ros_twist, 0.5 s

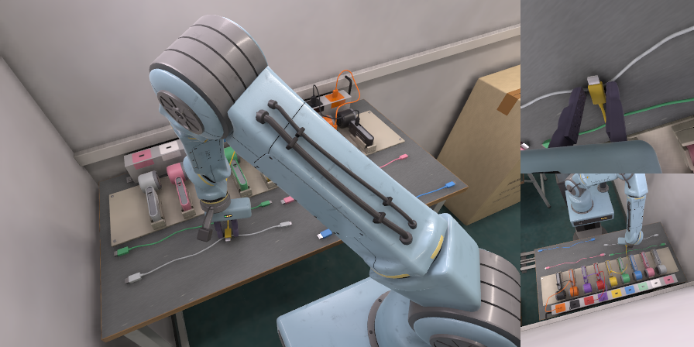R 425 254 18, -24 7 -97, 27 96 0, 27. Base. Camera 18 260 640, 65 -19 -73, -36 -93 -8

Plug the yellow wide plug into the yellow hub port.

twist: {linear: {x: 0.000, y: -0.001, z: -0.004}, angular: {x: 0.00, y: 0.00, z: 0.00}}
gripper: {position: 0.011}
cmd_vel: {linear: {x: 0.000, y: 0.000}, angular: {z: 0.000}}
